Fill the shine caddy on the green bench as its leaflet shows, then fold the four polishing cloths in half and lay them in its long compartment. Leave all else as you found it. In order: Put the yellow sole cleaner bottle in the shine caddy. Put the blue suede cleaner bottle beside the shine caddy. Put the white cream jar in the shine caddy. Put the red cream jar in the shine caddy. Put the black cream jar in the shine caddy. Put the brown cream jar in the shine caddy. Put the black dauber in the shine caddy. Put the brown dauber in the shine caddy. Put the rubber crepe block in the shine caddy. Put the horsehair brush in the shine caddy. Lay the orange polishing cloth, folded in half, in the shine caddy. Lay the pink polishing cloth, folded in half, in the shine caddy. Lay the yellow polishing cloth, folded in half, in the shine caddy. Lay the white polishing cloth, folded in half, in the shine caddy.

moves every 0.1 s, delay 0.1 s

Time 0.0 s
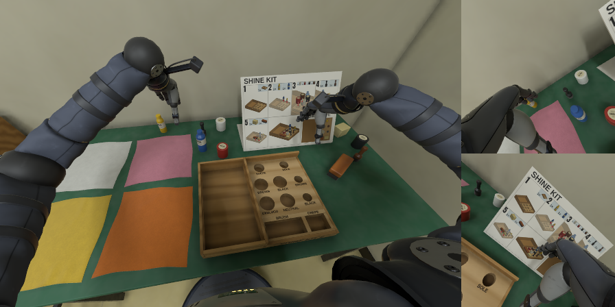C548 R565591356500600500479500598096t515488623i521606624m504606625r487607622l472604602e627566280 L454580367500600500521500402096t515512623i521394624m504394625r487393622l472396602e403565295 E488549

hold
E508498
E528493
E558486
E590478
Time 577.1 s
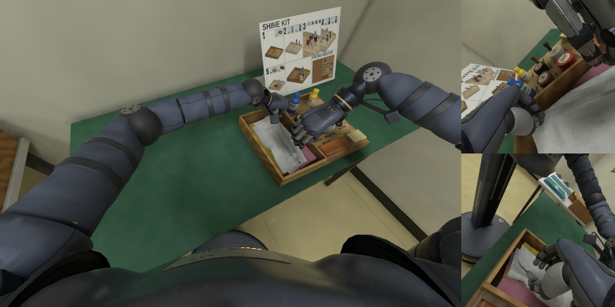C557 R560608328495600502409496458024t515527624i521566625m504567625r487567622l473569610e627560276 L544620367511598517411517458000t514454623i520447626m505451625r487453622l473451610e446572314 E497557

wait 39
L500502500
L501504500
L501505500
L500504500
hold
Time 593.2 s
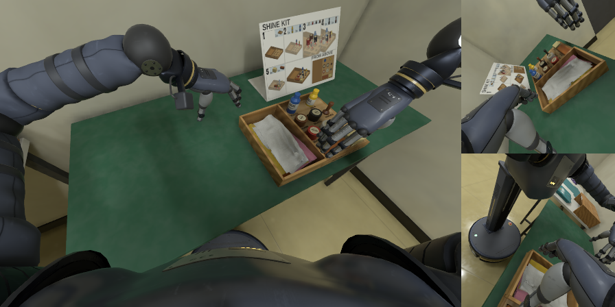C557 R570582308505600506410507458096t515488623i521606624m504606625r487607622l472604602e635550259 L491581337501599517410508458096t515512623i521394624m504394626r487393622l472396602e392551300 E497557

done
